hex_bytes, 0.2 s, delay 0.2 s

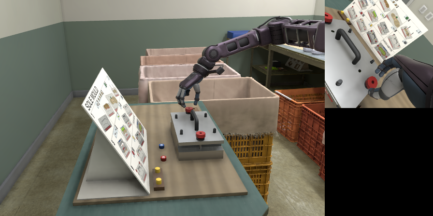R 94 369 1077, 0 100 0, -93 0 -37, 36, tips 13 15 104, 20 64 105, 5 64 105, -8 34 55, -18 33 50. Base. Camera 483, -1 34 94, 100 2 0

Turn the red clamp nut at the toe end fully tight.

7FB8038D3800800800923805811800800800800800800800800800800800800800800800800
